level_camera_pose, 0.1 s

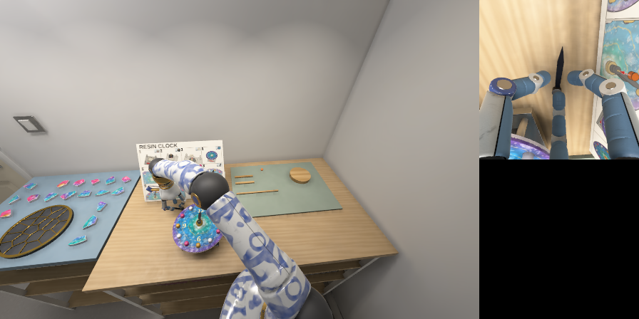R -313 672 462, 0 100 0, 53 0 85, 25, tips 0 -21 146, 18 10 147, -18 10 146. Base. Camera 704, 0 64 77, 100 0 0
R422668366500600500553500585025t500500500i500500500m500500500 B500500500

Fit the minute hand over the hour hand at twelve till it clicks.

R427667365500600500553500585026
